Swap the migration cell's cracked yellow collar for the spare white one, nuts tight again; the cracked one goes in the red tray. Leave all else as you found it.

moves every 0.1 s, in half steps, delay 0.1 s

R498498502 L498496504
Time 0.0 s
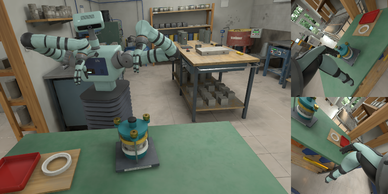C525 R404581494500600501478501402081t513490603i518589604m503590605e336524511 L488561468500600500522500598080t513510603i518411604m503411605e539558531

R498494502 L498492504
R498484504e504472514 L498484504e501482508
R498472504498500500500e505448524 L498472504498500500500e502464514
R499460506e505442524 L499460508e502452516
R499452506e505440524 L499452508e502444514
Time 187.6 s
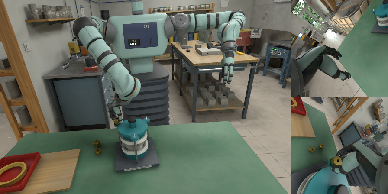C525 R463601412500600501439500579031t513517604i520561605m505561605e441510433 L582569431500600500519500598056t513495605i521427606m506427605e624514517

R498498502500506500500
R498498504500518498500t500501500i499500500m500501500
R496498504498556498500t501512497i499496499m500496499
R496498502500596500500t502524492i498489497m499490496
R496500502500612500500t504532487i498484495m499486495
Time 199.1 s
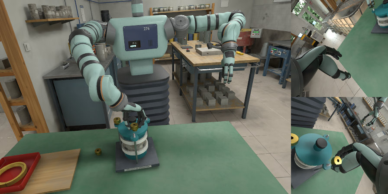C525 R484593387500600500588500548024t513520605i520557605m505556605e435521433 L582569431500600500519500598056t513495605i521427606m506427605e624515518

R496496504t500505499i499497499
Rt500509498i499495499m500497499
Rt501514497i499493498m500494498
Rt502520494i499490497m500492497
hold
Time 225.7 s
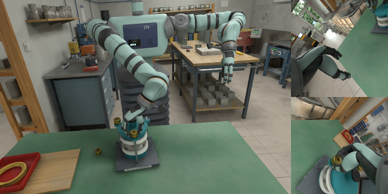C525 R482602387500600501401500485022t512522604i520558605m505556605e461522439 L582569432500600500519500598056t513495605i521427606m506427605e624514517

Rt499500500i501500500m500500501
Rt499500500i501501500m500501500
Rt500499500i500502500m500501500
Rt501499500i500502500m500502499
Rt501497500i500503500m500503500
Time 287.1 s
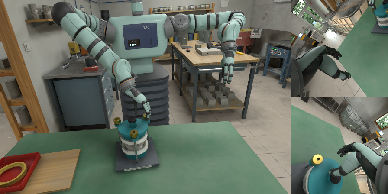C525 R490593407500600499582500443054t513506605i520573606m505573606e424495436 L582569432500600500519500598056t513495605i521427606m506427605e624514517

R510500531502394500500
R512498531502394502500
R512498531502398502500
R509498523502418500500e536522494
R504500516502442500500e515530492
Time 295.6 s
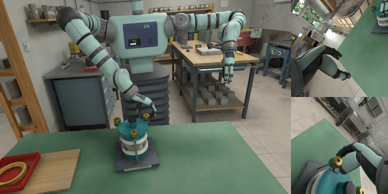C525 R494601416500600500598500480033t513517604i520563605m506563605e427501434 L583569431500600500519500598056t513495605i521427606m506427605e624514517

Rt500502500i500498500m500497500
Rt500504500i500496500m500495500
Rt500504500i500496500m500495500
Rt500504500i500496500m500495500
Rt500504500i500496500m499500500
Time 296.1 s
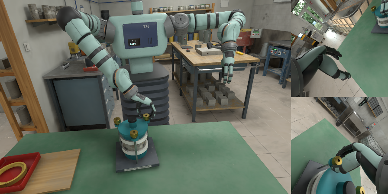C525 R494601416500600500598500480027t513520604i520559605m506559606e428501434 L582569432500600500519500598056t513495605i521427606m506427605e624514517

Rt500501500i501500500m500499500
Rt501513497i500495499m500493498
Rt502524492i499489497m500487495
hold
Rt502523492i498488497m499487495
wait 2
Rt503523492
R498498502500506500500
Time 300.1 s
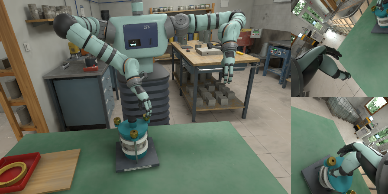C525 R492595416499600500552500415054t512506605i520572605m505573606e422506434 L583569432500600500519500598056t513495605i521427606m506427605e624514517

R431490494502400500500e458440523
R429496492502396498500
R430494490500394498500
R431492492500396500500e532474500
R433494494502400502500e507510495
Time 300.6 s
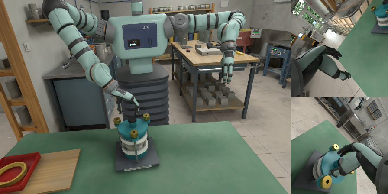C525 R472593413501600498600499504054t512506605i520572605m505573606e416490439 L582569432500600500519500598056t513495605i521427606m506427605e624514517

R443500497504422504500e493534491
R455502497502446504500e489532493
R474502499500470502500e493524495
R488500501500488502500e498514496
hold
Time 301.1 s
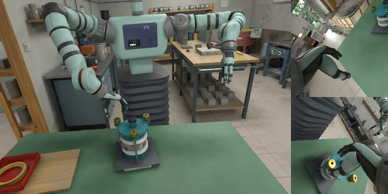C525 R463593412500600500588500548054t512506605i520572605m505573606e413496438 L582569431500600500519500598056t513495605i521427606m506427605e624514517

hold
hold
hold
hold
R498516502t500502500i500498500m500497500
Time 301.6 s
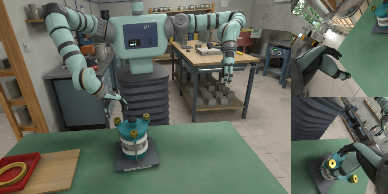C525 R463593412500600500588500548054t512506605i520572605m505573606e413497437 L582569431500600500519500598056t513495605i521427606m506427605e624514517

R500532502t500508500i500492500m500491500
R500530502t500512500i500488500m500488500
R500524502t500511500i500488500m500487500
R500514502t500510500i500488500m500489500
R498506502t500509500i500494500m500494500
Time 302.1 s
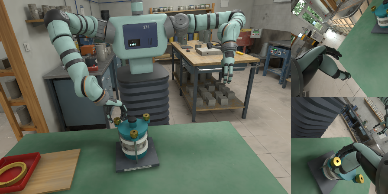C525 R463601412500600500588500548030t512517605i520560606m505559606e414502436 L582569431500600500519500598056t513495605i521427606m506427605e624514517

Rt500499500m500498499
Rt501510497i499495498m500493497
Rt502523492i498489496m499488494
Rt504532487i498485495m499484493
hold
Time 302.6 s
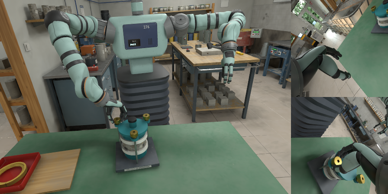C525 R463601412500600500588500548022t513520604i520555605m505555605e414503436 L582569432500600500519500598056t513495605i521427606m506427605e624514517

Rt503531487i498484494m500483493
hold
hold
Rt502529488i498485495m499484493
Rt502528489
R498498502500506500500t502527490i498486496m499485494
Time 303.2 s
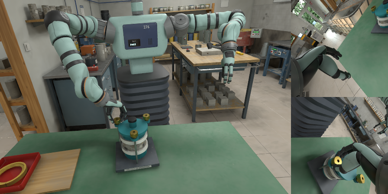C525 R463601412500600500588500548022t513521604i520555605m505555605e414503436 L582569432500600500519500598056t513495605i521427606m506427605e624514517

R498498502500518500500t501526490i498487496
R498498502500538500500t501525491m500486495
R498498502500556498500t502524492i498488496m499487495
R498498502498576498500t503523493i498489497
R500498502500592500500t504521493i498490497m499488495
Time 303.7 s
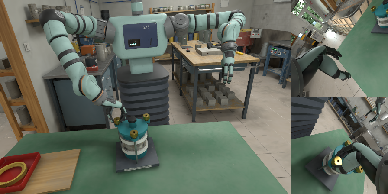C525 R463601412500600500600500505021t511520604i521554605m505555606e407500439 L582569432500600500519500598056t513495605i521427606m506427605e624514517

R500498500500598500500i498491497
R498498502500598500500t505519494i498492497m500490496
R498498502500596500500e471524509
R498498502498592500500t505519495
R500498502498586500500t506521493i498491497m500488495e501530494
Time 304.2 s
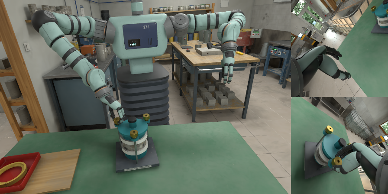C525 R463601412500600500564501423022t510520604i521554605m505556605e398504442 L582569431500600500519500598056t513495605i521427606m506427605e624514517

R498498502498576500500t507523493i497490497m500487495
R498498502498546500500
R500498504500516500500t508524492i497489496m499486494
R498498504t509523492
Rt510522493i498490497
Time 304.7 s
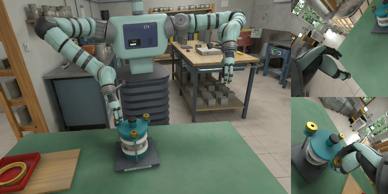C525 R463601412499600500532501405021t508521604i520554605m506556606e401507440 L582569431500600500519500598056t513495605i521427606m506427605e624514517

R498498502500506500500
R498498502500532500500
R498498502500558500500e536514484
R500498502500570500500t511522493m499487495
R500496502498568500500
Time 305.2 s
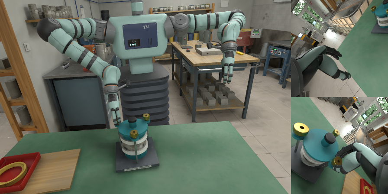C525 R463601411500600501496501400021t509521604i521554605m506556606e406510437 L582569432500600500519500598056t513495605i521427606m506427605e624515517

R498496502498544500500t511521494
Rt512521494
R498498504i497491497
Rt513520494
Rt510515496i498493498m498490496
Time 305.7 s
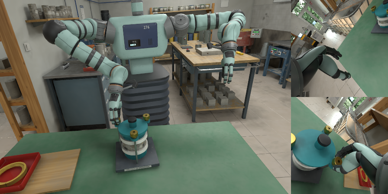C525 R463601411500600500478500402022t509521604i520554605m506557606e410511436 L582569431500600500519500598056t513495605i521427606m506427605e624514517

Rt503505499i500497499m499496499
Rt500499500i501500500m501500500
Rt500498500i500501500m501501500
Rt500498500i499502500m501501500
Rt500498500i499502500m500501500
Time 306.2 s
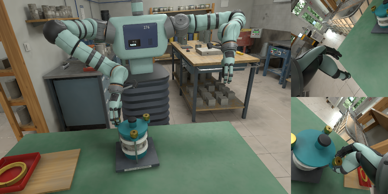C525 R464601412500600500477500403027t509519604i521556605m507559606e410511436 L582569432500600500519500598056t513495605i521427606m506427605e624514517

Rt501495500i500506500m500505499
Rt502497501i499506500m499504499
Rt503499500i499505500
Ri499502500m499500500
Rt502501500
Ri500499500
hold
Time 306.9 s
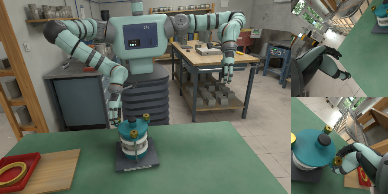C525 R463601412500600500477500403034t512516604i520562605m506563606e410511436 L582569432500600500519500598056t513495605i521427606m506427605e624514517

hold
R498496500500492500500
R498498500500454500500e469488510
R496498502502416500500
R496496504502400498500
R496502504500396498500e456478523
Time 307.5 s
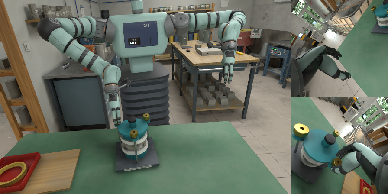C525 R464601411499600501520501402033t512516604i520562605m506563606e404509438 L582569432500600500519500598056t513495605i521427606m506427605e624513517

R496498504500394498500
R496496502502394500500
R498494500502396500500
R498496502502402498500
R498496502502440498500
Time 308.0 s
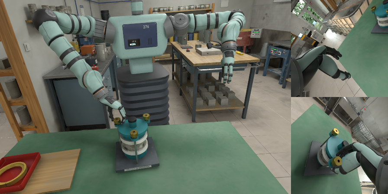C525 R463601412500600500596500472033t512516604i520562605m505563606e403500440 L582569431500600500519500598056t513495605i521427606m506427605e624514517

R496496502500480500500
hold
hold
R498498502t501502500i500497500m500497500
Rt501505500i500495500m500494500
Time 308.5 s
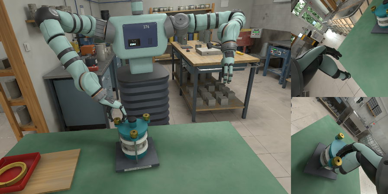C525 R463601412500600499598500481033t512516604i520562605m505563606e404499440 L582569432500600500519500598056t513495605i521427606m506427605e624514517

Ri500495500
Rt500504500i500495500m500494500
Rt500506499i500497499m500497499
Rt501519495i499492498m499492497
Rt503530488i498487495m499487493
Rt503532487i498485495m499486493
Rt503532486i498483494m500484493
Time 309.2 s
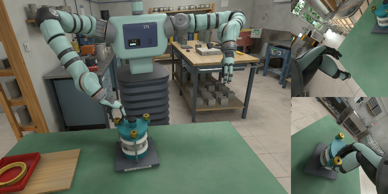C525 R463601412500600500598500481022t513521604i520556605m505556605e404500440 L582569432500600500519500598056t513495605i521427606m506427605e624514517

Rt502529489i498485495m500486494
Rt501522493i498489497m500489496
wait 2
R500496502500508500500
R500496502500518500500
R500498502500536500500
